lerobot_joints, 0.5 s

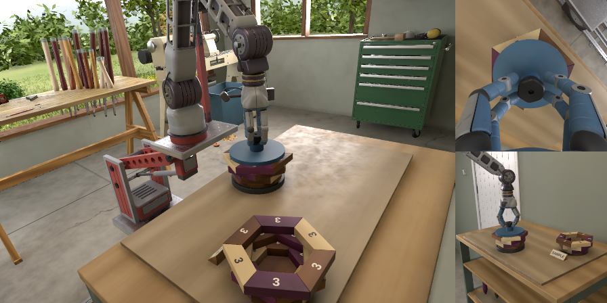R joints 16 15 114 0 52 -149, 738 -131 155, -1 0 -100, -67 74 1, 39, tips 19 -28 146, 18 28 147, -18 28 147, -18 -27 146. Torso joints 382. Base. Camera 1175 -736 472, -61 67 -43, 76 64 -8
{"j1.pos": 16.4, "j2.pos": 15.1, "j3.pos": 113.6, "j4.pos": 0.1, "j5.pos": 52.0, "j6.pos": -148.7, "grip.pos": 31, "thumb_x.pos": 18.7, "thumb_y.pos": -27.6, "thumb_z.pos": 146.4, "index_x.pos": 18.4, "index_y.pos": 27.6, "index_z.pos": 146.8, "middle_x.pos": -18.4, "middle_y.pos": 27.9, "middle_z.pos": 147.0, "ring_x.pos": -18.4, "ring_y.pos": -27.0, "ring_z.pos": 146.0, "t1.pos": 382.1, "forward.pos": 0.0, "left.pos": 0.0, "turn_left.pos": 0.0}

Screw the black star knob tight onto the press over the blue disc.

{"j1.pos": 16.4, "j2.pos": 14.9, "j3.pos": 114.0, "j4.pos": 0.0, "j5.pos": 51.3, "j6.pos": -147.1, "grip.pos": 23, "thumb_x.pos": 18.8, "thumb_y.pos": -22.5, "thumb_z.pos": 146.6, "index_x.pos": 18.4, "index_y.pos": 22.6, "index_z.pos": 146.8, "middle_x.pos": -18.4, "middle_y.pos": 21.9, "middle_z.pos": 147.0, "ring_x.pos": -18.4, "ring_y.pos": -23.0, "ring_z.pos": 147.0, "t1.pos": 382.1, "forward.pos": 0.0, "left.pos": 0.2, "turn_left.pos": 0.0}
